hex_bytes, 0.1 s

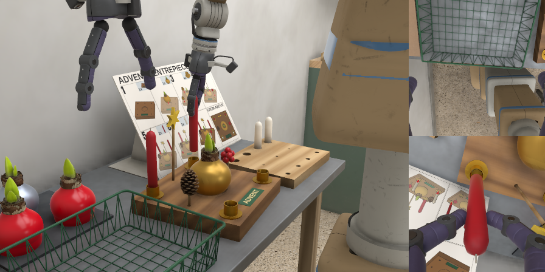R -28 271 1044, -18 98 3, -21 -1 -98, 16, tips 0 -18 145, 0 16 146. L -120 126 601, 0 100 0, 46 0 89, 126, tips 0 75 146, 0 -74 147. Base. Camera 464, 0 31 95, 100 0 0

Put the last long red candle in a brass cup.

80B805835800800800FCD800800800800800800800800800800800800000800800800800800800800800800
